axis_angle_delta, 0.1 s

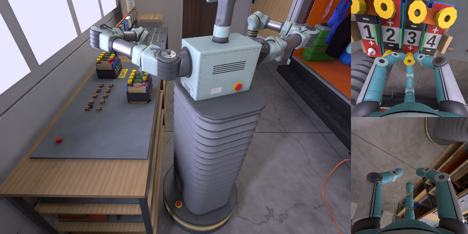R 329 -422 232, 0 0 -100, 33 94 0, 34, tips 0 -25 146, 22 12 147, -22 12 147. L 486 227 162, 0 0 -100, 96 29 0, 19, tips 0 17 146, 15 -10 147, -16 -8 146. Base. Camera -640 439 729, 72 -27 -64, -35 -94 1

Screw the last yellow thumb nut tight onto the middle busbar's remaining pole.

right position: 0.0 0.0 0.0; rotation: -0.60 -0.80 -0.05 0.1; gripper: 3.5; thumb: 0.0 0.0 0.0; index: 0.0 0.1 0.0; middle: -0.1 0.0 0.0
left position: 0.0 0.0 0.1; rotation: 0.01 -0.01 -1.00 34.0; gripper: 0.4; thumb: 0.0 -1.3 -0.6; index: -1.7 1.3 -1.1; middle: 1.9 0.7 -1.0
base: 0.0 0.0 0.0
